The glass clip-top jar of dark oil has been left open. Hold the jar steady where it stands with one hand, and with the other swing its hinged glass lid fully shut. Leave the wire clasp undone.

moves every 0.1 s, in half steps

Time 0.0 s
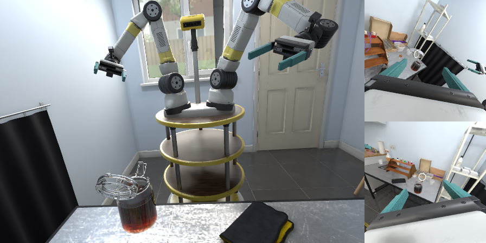C516 R418502465525529408415462465110e466426540 L563502402411527463456467583110e591436494

R500500502 L500498502
R503500496 L494504501
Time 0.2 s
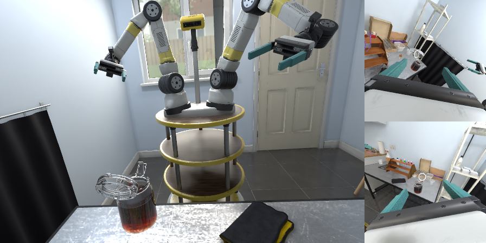C516 R418502465525529408414462465110e466426540 L563502402411527463456467583110e591436494

R506504485502502500500 L486512498498500500500
R514510466506506497500 L473528493496500498500
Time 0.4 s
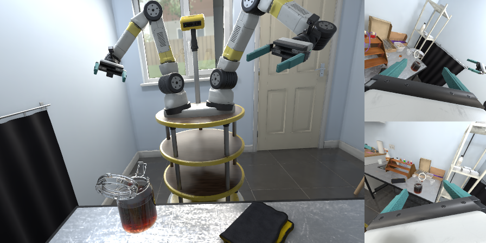C516 R419503462524530408414462465110e466425540 L561504401411526463455468584110e591436493

R522516447509510495500 L458544489496500497500
R530520430513512494500 L444558485496500497500
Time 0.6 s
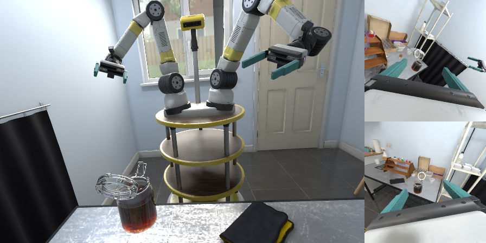C516 R421505455521533408412466467110e468425541 L556509399411527462455470584110e591437491

R534524417515512494500 L433568480494500497500
R536526411515514494500 L429572478494500497500
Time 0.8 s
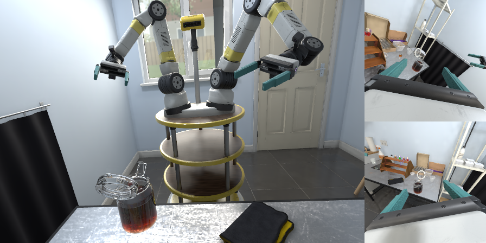C516 R425508445518538409410470469110e470425542 L548517397411527462455473585110e591439487

R536528411515516494500 L429572480494500497500
R538528413515516494500 L429572480491500495500
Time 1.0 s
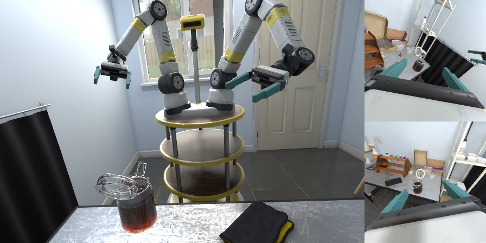C516 R429511435514543411407474473110e470425541 L540526394412527461455476586110e591442481

R538528411515514494500 L429572478491500495500
R536528411515514494500 L429572478494500497500
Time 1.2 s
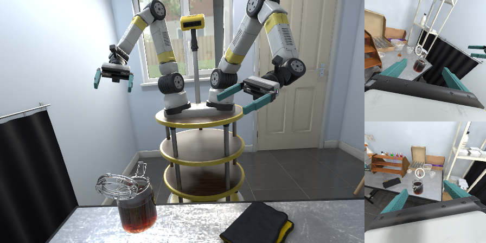C516 R433514425511548413406478476110e468425538 L532534392412527461455479587110e591445475

R534528411515516494500 L431572478494500497500
R536530411515516492500 L429572480493500495500
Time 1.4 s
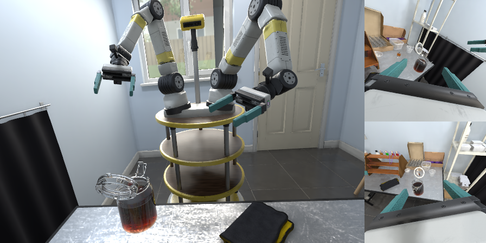C516 R437518415507553415404482480110e465425534 L524542389412527461455482587110e590450468

R535530409515514492500 L429572478493500495500
R536530411515514494500 L429570478494500497500
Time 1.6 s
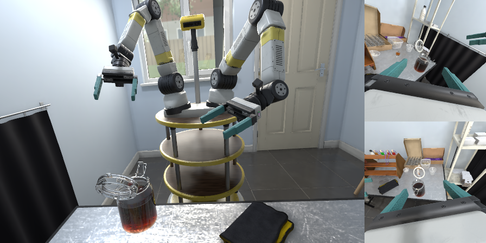C516 R441521405505557418402486484110e462426526 L516550387412527460455485588110e588455461

R536530411515514494500 L431570478494500497500
R529526426513512494500 L444558483494500497500
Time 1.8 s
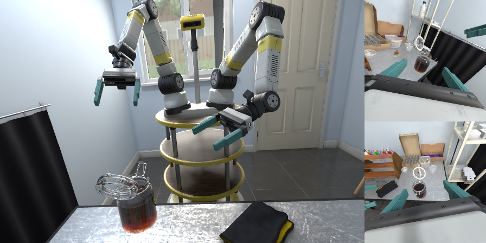C516 R444525395502562422401489488110e459428518 L509558384413527460455487589110e586462454

R520518451508508497500 L460540489496500497500
R512508468504506498500 L473526493
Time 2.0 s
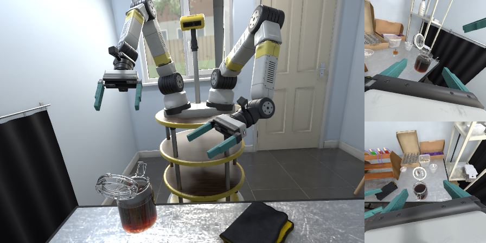C516 R446527390501564423401490491110e458429513 L505562383413528460455489589110e584466451

R511508473504506498500 L477522493498500498500
R511512471506504497500e476516465 L477522493
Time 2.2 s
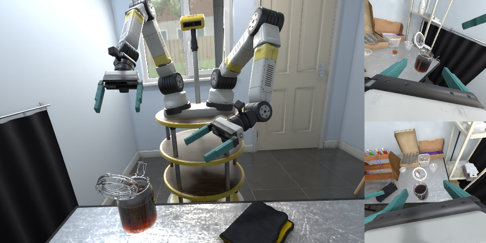C516 R448528387500566425401491493110e457430509 L502564382413528460455490589110e583468448

R512512468506504499500e452522469 L475524493498500498500
R514518450510508497500e434536452 L460540487496500498500
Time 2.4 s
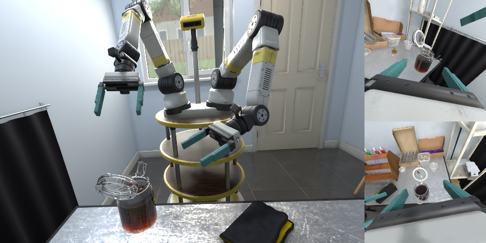C516 R449530383499568427400492494110e452432506 L499567381413528459455491589110e582471446

R523528427511512495500e436552421 L441560481494500497500
R530538416513514492500 L430570474492500497500
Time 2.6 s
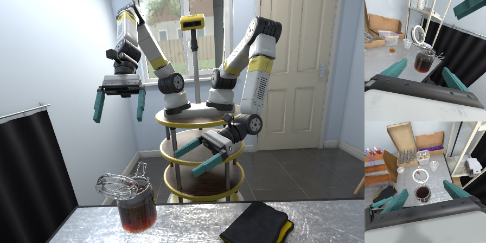C516 R451534374497572430400495499110e445437499 L492575378413528459456494589110e578477442

R532540416515514492500 L430570474492500497500
R527542424513512494500 L435564476494500497500
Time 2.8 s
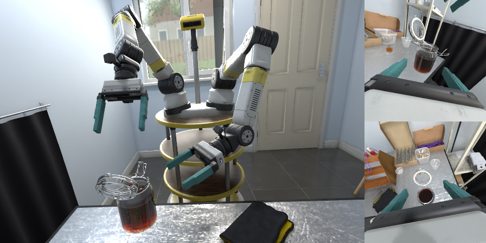C516 R454539364496576435400498504110e441444488 L484583375413527459456497590110e573485437

R521542437511510495500 L443554479494498497500
R511534456508508497500 L460540483496498497500
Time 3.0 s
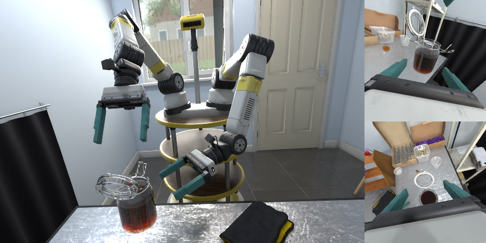C516 R456544358495579439400500508110e440450479 L478589373414527458456499590110e568492434

R505522473504506500500 L475526489
R503510490502502500500 L488510497
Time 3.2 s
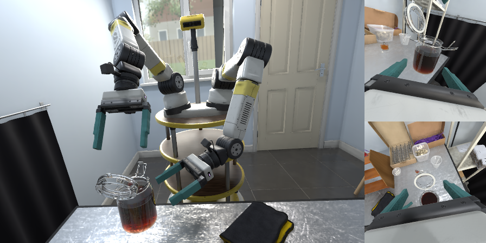C516 R456546355494580440400500509110e440453475 L476591372414528457456500590110e566495432

R502502498 L496502500498500500500
hold
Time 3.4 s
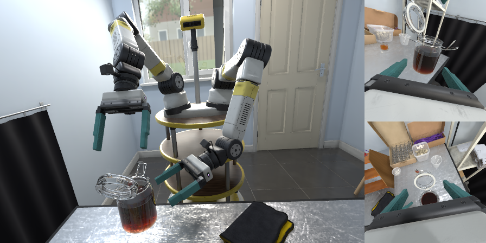C516 R456546355494580440400500509110e440454474 L475591371414527457456500590110e565496432

L502498502
hold
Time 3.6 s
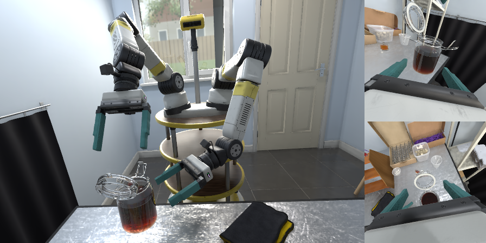C516 R456546355494580440400500509110e440454474 L476591371414527457456500590110e565496432

hold
R500498504
R501496506 L502496504
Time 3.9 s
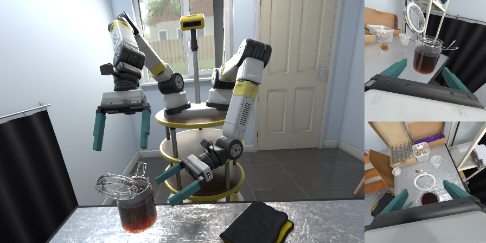C516 R456546355494580440400500509110e440454474 L476591371414527457456500590110e566496432

hold
R502498502
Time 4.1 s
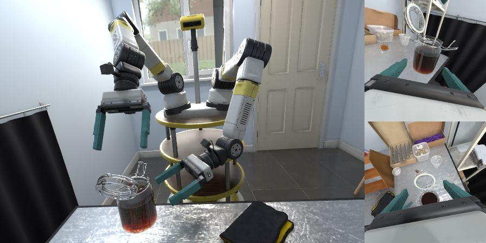C516 R456546356494580440400500509110e440454474 L476591372414527457456500590110e566496432

hold
hold
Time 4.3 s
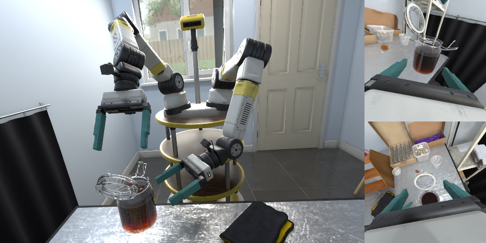C516 R456546355494580440400500509110e440454474 L476591372414527457456500590110e566496432

R502504498 L490500497
R503512492 L477502491
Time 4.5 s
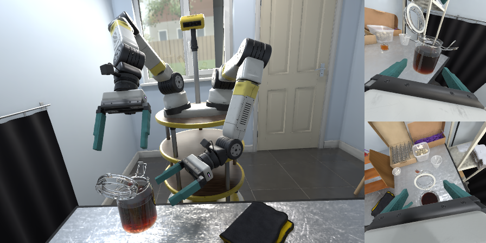C516 R456546355494580440400500509110e440454474 L475591371414527457456500590110e565496432

R502526482 L460506483
R499536476 L449508476
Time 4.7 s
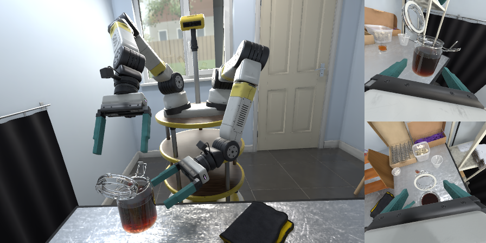C516 R457549353494580440400500509110e440456471 L471592369414527457456500590110e562498431

R499542472500502500500 L445508474
R499542472 L447506474
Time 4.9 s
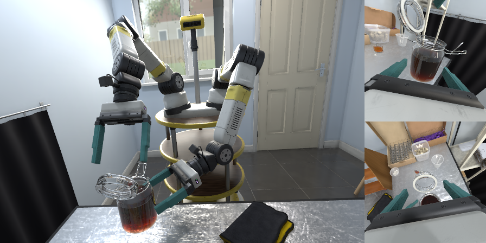C516 R456554350494580440400500510110e441460467 L465593366414527458456500590110e558501431

R499538472 L453506477
R497534474 L459504481
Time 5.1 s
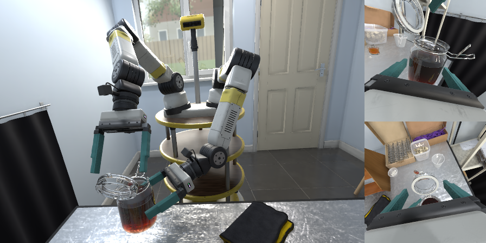C516 R456559346494580440400500510110e441464464 L459594363414527458456500590110e554504430

R499530478 L468504486
R500526482 L477502491500500500460
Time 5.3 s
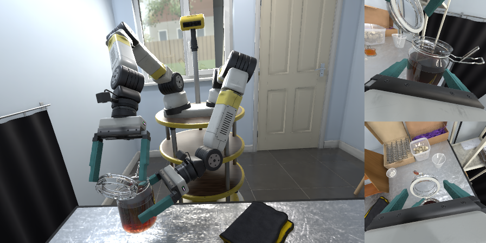C516 R456562343494580441400500510110e441467461 L455594361414527457456500590110e552506430

R500520486 L490500497500500500460
R501516490 L498498500500498500460
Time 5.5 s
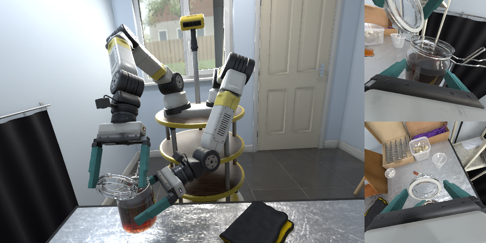C516 R455565342494580440400500510110e441470459 L454595361414528458456500590110e550507430

hold
L502498502500500500460
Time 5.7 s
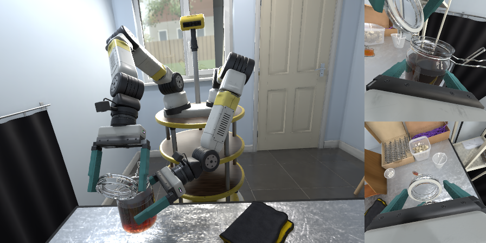C516 R455566341494580440400500510110e441471458 L454595361414528457455500589104e550507430

L500498502500500500490
R502498502500500500481 L500498502500500500490
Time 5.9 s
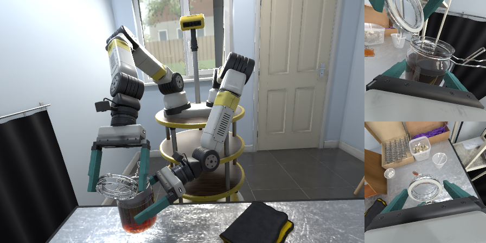C516 R455566341494580440400500510110e441471458 L454595361414528457455500589104e550507430

L500498502500500500490
hold
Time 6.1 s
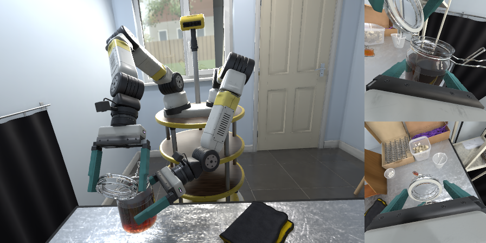C516 R456566341494580440400500510110e441471458 L454595361414528457455500589104e550507430

hold
hold
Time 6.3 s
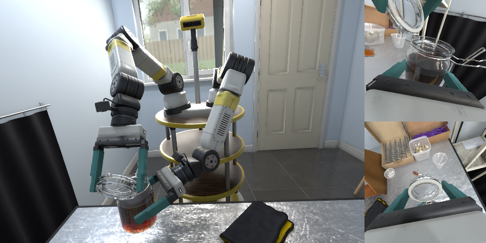C516 R456566341494580440400500510093e441471458 L454595361414528457455500589104e550507430

hold
hold
hold
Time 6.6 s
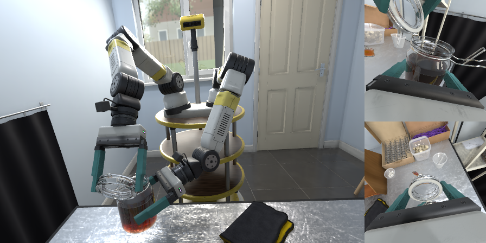C516 R456566341494580440400500510094e441471458 L454595361414528457455500589104e550507430

R501492512
R501486524
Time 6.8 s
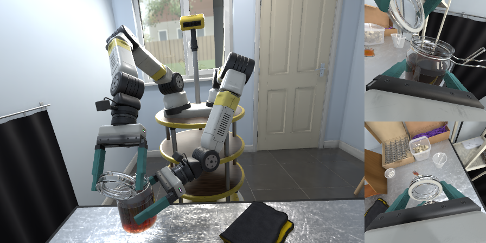C516 R456565342494580440400501510094e441470459 L454595361414528457455500589104e550507430

R503484538502500500500
R503488546504500502500
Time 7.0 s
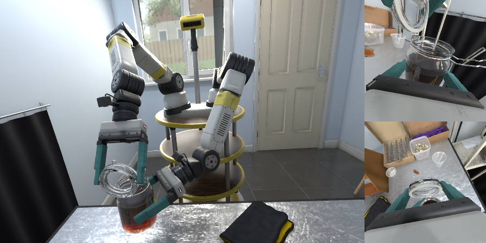C516 R456563346495580440401501510094e441467461 L453595361414528457456500590104e550507430

R504498548506500503500
R504506550506500503500
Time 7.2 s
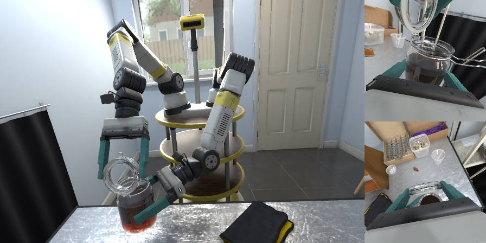C516 R456563350495581441400501510094e441464464 L453595361414528457456500590104e550507430

R504516548506500501500
R503524544506500501500 L502498500
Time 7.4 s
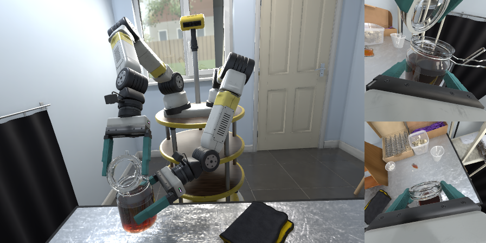C516 R457565355495582442400501510094e441461466 L453595361414528458456500590104e550507430

R505530538506500501507
R504534530
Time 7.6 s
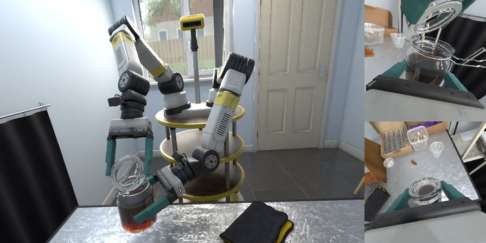C516 R457567359494582444400500510094e442460467 L453595361414528457455500590104e550507430

R502534520504500500500
R502530514
